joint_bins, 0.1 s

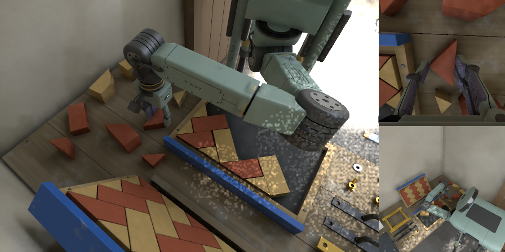R joints -28 109 73 118 65 94 -85, 543 -234 890, 0 -1 -100, -16 -99 1, 50. Torso joints 548. Base. Camera 860 20 1454, -48 -23 -84, -42 91 -1

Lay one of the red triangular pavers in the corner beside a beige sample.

128 129 126 127 126 129 128 88 128 128 128 128
